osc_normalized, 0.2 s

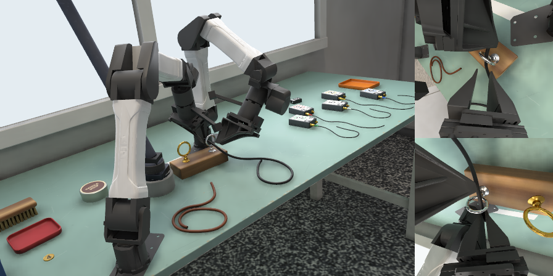R 98 178 72, -7 41 -91, -48 -81 -33, 5. L 156 162 74, -45 -41 -79, 21 81 -54, 26. Camera 407 -840 504, -26 89 -37, 97 23 -12

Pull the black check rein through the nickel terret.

[-0.004, -0.005, -0.003, -0.006, 0.001, -0.005, 1.00, 0.018, 0.008, 0.019, 0.005, 0.016, 0.015, 0.31]
